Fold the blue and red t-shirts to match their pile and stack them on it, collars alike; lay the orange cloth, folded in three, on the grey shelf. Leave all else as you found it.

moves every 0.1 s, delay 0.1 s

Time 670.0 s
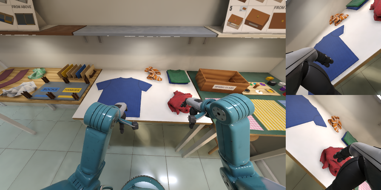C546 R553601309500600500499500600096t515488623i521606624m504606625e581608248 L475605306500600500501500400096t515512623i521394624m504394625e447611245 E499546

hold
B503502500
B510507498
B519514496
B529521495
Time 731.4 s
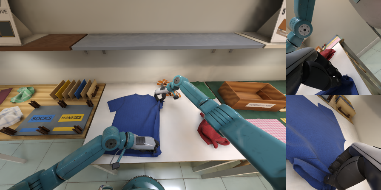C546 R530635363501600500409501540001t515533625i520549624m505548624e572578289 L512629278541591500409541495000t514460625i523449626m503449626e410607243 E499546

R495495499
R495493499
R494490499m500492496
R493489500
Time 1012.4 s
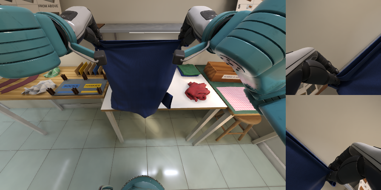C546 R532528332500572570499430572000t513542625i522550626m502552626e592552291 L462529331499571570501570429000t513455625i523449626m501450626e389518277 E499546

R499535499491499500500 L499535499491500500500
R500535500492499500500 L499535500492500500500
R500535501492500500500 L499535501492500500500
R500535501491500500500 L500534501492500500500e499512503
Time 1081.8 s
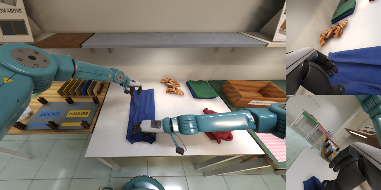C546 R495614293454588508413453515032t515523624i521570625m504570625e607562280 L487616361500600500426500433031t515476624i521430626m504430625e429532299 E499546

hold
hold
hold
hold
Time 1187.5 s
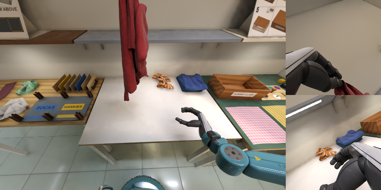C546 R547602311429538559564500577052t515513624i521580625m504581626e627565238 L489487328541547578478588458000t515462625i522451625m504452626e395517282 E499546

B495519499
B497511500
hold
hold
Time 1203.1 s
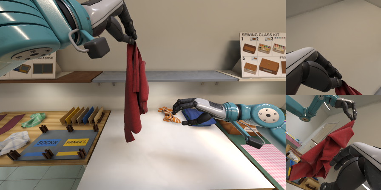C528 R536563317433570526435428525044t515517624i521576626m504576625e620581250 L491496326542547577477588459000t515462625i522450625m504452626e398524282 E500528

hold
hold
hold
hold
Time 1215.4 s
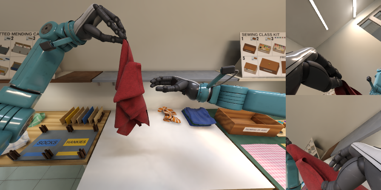C528 R510532322403500477477500597037t515521624i521573625m504573625e619533265 L483495326587547487454588507000t516462625i522450626m504453626e410544292 E500528

R483500495t500501500i500499500
R479500494t500504500i500498500
R478500493t500499500i500500501
R479500493
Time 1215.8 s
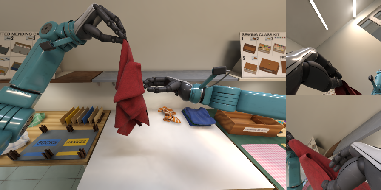C528 R502532320403500477477500597032t515524624i521571625m504571625e615536270 L483495326587547487454588507000t516462625i522450626m504453626e410544292 E500528

R483500495
R488500497i500500499
R494500498i500500499
hold
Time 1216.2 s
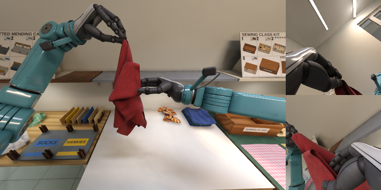C528 R497532318403500477477500597034t515522624i521571625m504571625e613538273 L483495326587547487454588507000t515462625i522450626m504453626e410544292 E500528

hold
hold
hold
hold
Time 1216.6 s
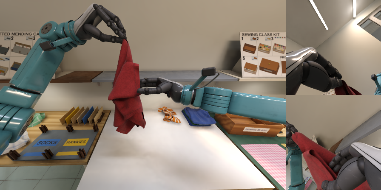C528 R497532318403500477477500597034t515522624i521571625m504571625e613538273 L483495326587547487454588507000t515462625i522450626m504453626e410544292 E500528

hold
hold
hold
hold
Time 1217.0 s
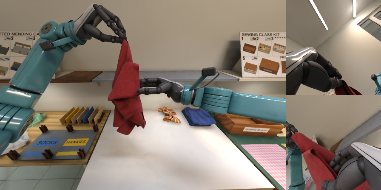C528 R497532318403500477477500597034t515522624i521571625m504571625e613538273 L483495326587547487454588507000t515462625i522450626m504453626e410544292 E500528

hold
hold
hold
hold
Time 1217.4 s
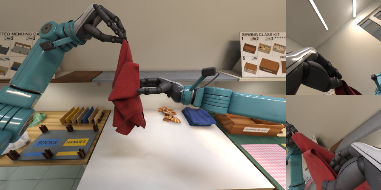C528 R497532318403500477477500597034t515522624i521571625m504571625e613538273 L483495326587547487454588507000t515462625i522450626m504453626e410544292 E500528

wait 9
R498500498t500501500i500499500m500498500
R496500496t500504500i500496500m500495500
R494500495
R494500495i500496500m500495500
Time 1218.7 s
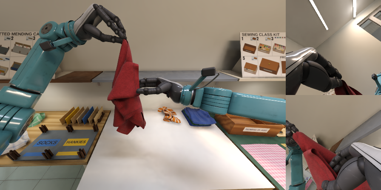C528 R496532317403500477477500597030t515524624i521569625m504568625e612539274 L483495326587547487454588507000t515462625i522450626m504453626e410544292 E500528

R495500495t500503500i500496500m500495500
R496500496i500496500m500495500e498508503
R497500497t500503500i500496500m500495500
R498501499t500503500i500496500m500495500
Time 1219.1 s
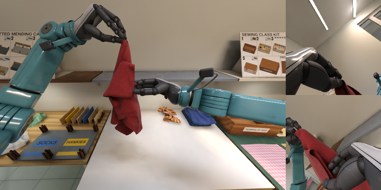C528 R493532315403500477477500597021t515527624i521565625m504562625e611541275 L483495326587547487454588507000t515462625i522450626m504453626e410544292 E500528

R499500499t500503500i500496500m500495500
Rt500503500i500496500m500495500
R500500500t500503500i500496500m500495500
Rt500504500i500496500m500495500
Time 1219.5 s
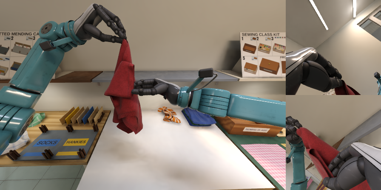C528 R493532315403500477477500597013t515530624i521560625m504556625e611541275 L483495326587547487454588507000t515462625i522450626m504453626e410544292 E500528

Ri500496500m500495500
Rt500504500i500495500m500495500
Rt500504500i500495500m500495500
Ri500495500m500495500
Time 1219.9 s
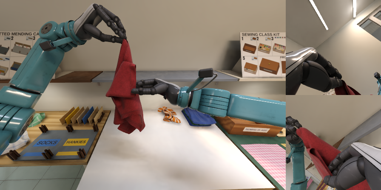C528 R493532315403500477477500597003t516534624i521555625m504550626e611542275 L483495326587547487454588507000t515462625i522450626m504453626e410544292 E500528

Rt499504501i500495500
Rt499504500i500495499
Rt500506500i500495499
Rt500508499
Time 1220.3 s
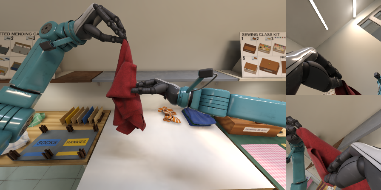C528 R493532315403500477477500597000t515536625i521551626m504548626e611542275 L483495326587547487454588507000t515462625i522450626m504453626e410544292 E500528

Rt500509497i499495498m500497498
Rt502521492i498486494m501493496
Rt503531485i497479490m501489493
Rt504534484i497477489m501488493
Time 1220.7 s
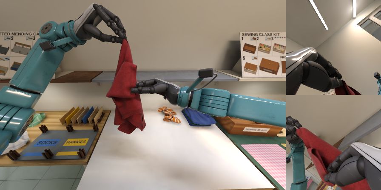C528 R493532315403500477477500597000t516538625i522551626m504547626e611541275 L483495326587547487454588507000t515462625i522450626m504453626e410544292 E500528

hold
hold
hold
hold
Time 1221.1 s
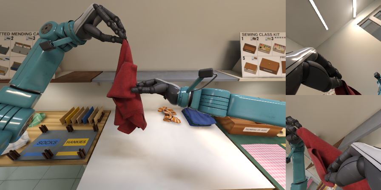C528 R493532315403500477477500597000t516538625i521550626m505547626e611541275 L483495326587547487454588507000t515462625i522450626m504453626e410544292 E500528

hold
hold
hold
hold
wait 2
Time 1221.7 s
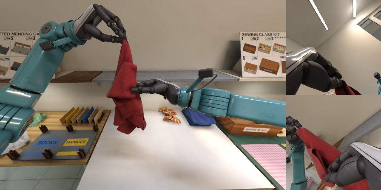C528 R493532315403500477477500597000t516538625i521550626m505547626e611541275 L483495326587547487454588507000t515462625i522450626m504453626e410544292 E500528

hold
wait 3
Re500509501
Re499515502
Re497517503
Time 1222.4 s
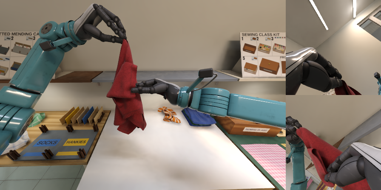C528 R493532315403500477477500597000t516538625i521550626m505547626e611545276 L483495326587547487454588507000t515462625i522450626m504453626e410544292 E500528

Re497518503
Re496521503
Re495524503
Re493527503
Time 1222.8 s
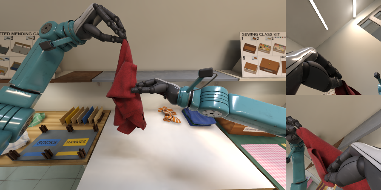C528 R493532315403500477477500597000t516538625i521550626m505547626e610553277 L483495326587547487454588507000t515462625i522450626m504453626e410544292 E500528

R501498500e493523502 L500501500
R504492501501501498500e499505500 L498504500
R507484501501502495500e503487500 L495508500
R510476502502504492500e505474499 L492512500
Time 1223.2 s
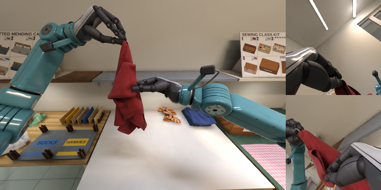C528 R495528315402504479479500598000t516538625i521550626m505547626e609556277 L483497326587547487454588507000t515462625i522450626m504453626e409546292 E500528

R511471504502505490500 L491514500
R511469504502505490500 L491515499500501500500
R510469503502505489500 L491516499
R508468504502506489500 L491517500
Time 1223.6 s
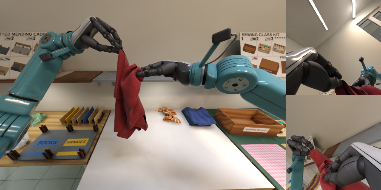C528 R499516317403519486486500599000t516538625i521550626m505547626e609543277 L479504326587547486454588508000t515462625i522450626m504453626e406551290 E500528

R506467505501506489500 L491517499
R506467506501506489500 L491516497e497517497
R505468506501506489500 L491516496
R504468506501507489500 L492517496
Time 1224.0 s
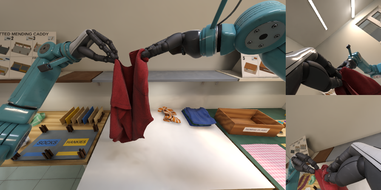C528 R502503320407535495495500600000t516538625i521550626m505547626e605529278 L475511325587547486454588508000t515462625i522450626m504453626e404558289 E500528

R503470505501506490500 L492516496
R501476505500505492500 L494513497
R501485504500503495500 L496508498
R501493502
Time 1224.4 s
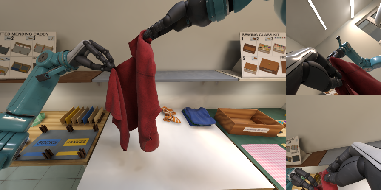C528 R503493322411546501502500600000t516538625i521550626m505547625e599519279 L472516324587547486454588508000t515462625i522450626m504453626e401562286 E500528

R501498500500501500500 L500501500
R500499500
hold
Lt503467485i496521490m501510494
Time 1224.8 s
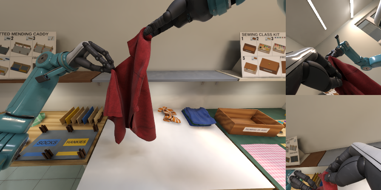C528 R503493322411546502503500600000t516538625i521550626m505547625e598518279 L472516324587547486454588508000t515462625i522450626m504453626e401563286 E500528

L499500500t502480491i498509495m500501497
Lt500503498i499489500m500485500
L497501500t499518500i499479500m499476500
L496502499t500522500i499477499m500479500
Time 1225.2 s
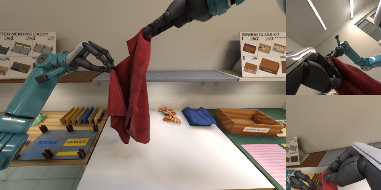C528 R503493322411546502503500600000t516538625i521550626m505547625e598519279 L471517324587547486454588508008t515464623i521442625m504441625e401563286 E500528

L495502499t500518501m500485500
L493502499t500507500i500492500
L489504499i500498500
L484506499
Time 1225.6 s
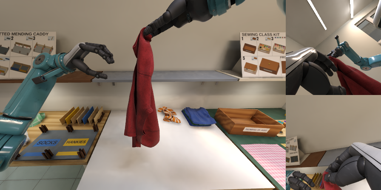C528 R503493322411546502503500600000t516538625i521550626m505547625e598519279 L468518323587547486454588508041t515481625i521425625m504426625e399564285 E500528

L480507499i500501500
L477508498
L474509498e493507493
L474510498499500500500e494508493
